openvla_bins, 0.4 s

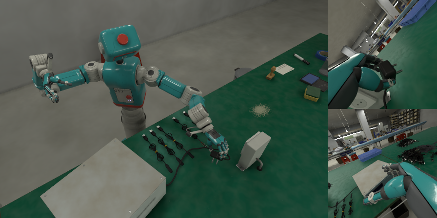R -348 -64 717, 90 43 7, -27 67 -69, 63, tips 10 -8 81, 14 69 82, 3 70 83, -8 70 80, -19 69 68. L 190 165 740, 18 93 31, -57 -16 81, 31, tips 10 -9 82, 13 -50 83, 3 -50 83, -8 -50 81, -18 -46 72. Camera 760, 0 -72 -70

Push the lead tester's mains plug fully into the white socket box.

128 128 128 128 128 128 255 128 128 128 128 128 128 128 128 128 128 128 128 128 128 128 146 116 139 102 80 109 65 128 128 128 128 128 128 128 128 128 128 128 128 128 128 128
